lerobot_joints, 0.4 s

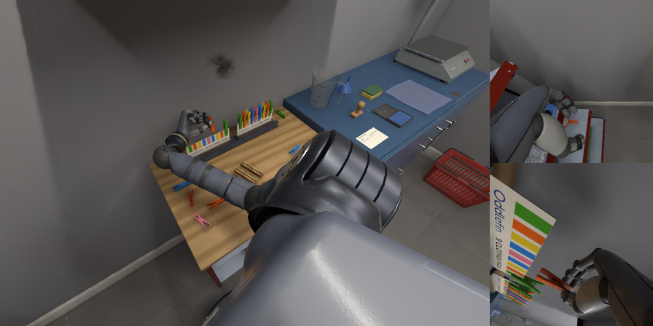R joints 18 15 -10 85 -70 -85 -6, 512 -491 175, -40 -91 -7, 91 -41 5, 7, tips 16 34 124, 24 56 126, 6 56 125, -10 43 55, -22 42 51. L joints 53 67 -55 111 49 -71 53, 551 350 211, 0 0 -100, -98 -19 0, 36, tips 15 -21 124, 24 -72 125, 6 -73 125, -10 -40 66, -21 -39 60. Torso joints 809. Base. Head -58 52. Camera 90 -64 664, 33 -53 -79, -85 -53 0
{"right_j1.pos": 18.1, "right_j2.pos": 15.2, "right_j3.pos": -9.7, "right_j4.pos": 84.8, "right_j5.pos": -69.9, "right_j6.pos": -85.3, "right_j7.pos": -5.7, "right_grip.pos": 7, "right_thumb_x.pos": 15.8, "right_thumb_y.pos": 33.9, "right_thumb_z.pos": 123.8, "right_index_x.pos": 24.4, "right_index_y.pos": 56.1, "right_index_z.pos": 125.6, "right_middle_x.pos": 6.4, "right_middle_y.pos": 55.7, "right_middle_z.pos": 124.8, "right_ring_x.pos": -9.8, "right_ring_y.pos": 43.1, "right_ring_z.pos": 55.4, "right_little_x.pos": -21.7, "right_little_y.pos": 41.9, "right_little_z.pos": 50.7, "left_j1.pos": 53.1, "left_j2.pos": 67.2, "left_j3.pos": -55.0, "left_j4.pos": 110.7, "left_j5.pos": 48.5, "left_j6.pos": -71.3, "left_j7.pos": 53.4, "left_grip.pos": 38, "left_thumb_x.pos": 15.2, "left_thumb_y.pos": -21.1, "left_thumb_z.pos": 123.9, "left_index_x.pos": 23.7, "left_index_y.pos": -72.4, "left_index_z.pos": 125.1, "left_middle_x.pos": 6.4, "left_middle_y.pos": -72.6, "left_middle_z.pos": 125.1, "left_ring_x.pos": -9.9, "left_ring_y.pos": -40.4, "left_ring_z.pos": 66.1, "left_little_x.pos": -21.1, "left_little_y.pos": -39.5, "left_little_z.pos": 59.7, "t1.pos": 809.4, "forward.pos": 0.0, "left.pos": 0.0, "turn_left.pos": 0.0, "pan.pos": -58.2, "tilt.pos": 51.7}

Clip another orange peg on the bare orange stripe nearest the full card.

{"right_j1.pos": 15.2, "right_j2.pos": 17.8, "right_j3.pos": -7.8, "right_j4.pos": 84.9, "right_j5.pos": -68.4, "right_j6.pos": -83.0, "right_j7.pos": -4.2, "right_grip.pos": 0, "right_thumb_x.pos": 19.5, "right_thumb_y.pos": 51.4, "right_thumb_z.pos": 117.6, "right_index_x.pos": 21.6, "right_index_y.pos": 44.0, "right_index_z.pos": 120.7, "right_middle_x.pos": 5.7, "right_middle_y.pos": 48.3, "right_middle_z.pos": 121.3, "right_ring_x.pos": -10.0, "right_ring_y.pos": 43.4, "right_ring_z.pos": 55.0, "right_little_x.pos": -21.3, "right_little_y.pos": 41.9, "right_little_z.pos": 50.7, "left_j1.pos": 53.1, "left_j2.pos": 67.2, "left_j3.pos": -55.0, "left_j4.pos": 110.7, "left_j5.pos": 48.5, "left_j6.pos": -71.3, "left_j7.pos": 53.3, "left_grip.pos": 38, "left_thumb_x.pos": 15.3, "left_thumb_y.pos": -20.6, "left_thumb_z.pos": 123.9, "left_index_x.pos": 23.7, "left_index_y.pos": -72.3, "left_index_z.pos": 125.0, "left_middle_x.pos": 6.3, "left_middle_y.pos": -72.7, "left_middle_z.pos": 125.1, "left_ring_x.pos": -10.0, "left_ring_y.pos": -40.5, "left_ring_z.pos": 65.7, "left_little_x.pos": -20.7, "left_little_y.pos": -39.5, "left_little_z.pos": 59.7, "t1.pos": 809.4, "forward.pos": 0.0, "left.pos": 0.0, "turn_left.pos": 0.0, "pan.pos": -58.1, "tilt.pos": 51.8}
